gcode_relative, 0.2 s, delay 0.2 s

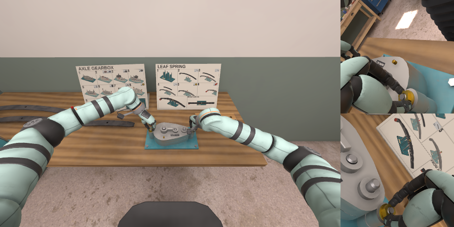R 489 -117 88, -1 0 -100, 98 19 -1, 4, tips 10 27 104, 16 50 105, 6 37 54. L 487 102 88, 1 -1 -100, 38 92 -1, 5, tips 12 -27 104, 13 -51 105, 5 -38 53. Base. Head 0 41. Camera 123 -1 589, 69 0 -73, 0 -100 0

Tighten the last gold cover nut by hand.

T1 G91 G1 X0.2 Y-0.4 Z0.6 A0.0 B-0.2 C-7.8 S0.0
T1 M100 (thumb) 1.4 1.1 -0.1
T2 G91 G1 X-0.3 Y0.4 Z0.8 A-0.2 B-0.3 C-8.4 S0.0
T2 M100 (thumb) 1.3 -0.6 -0.1
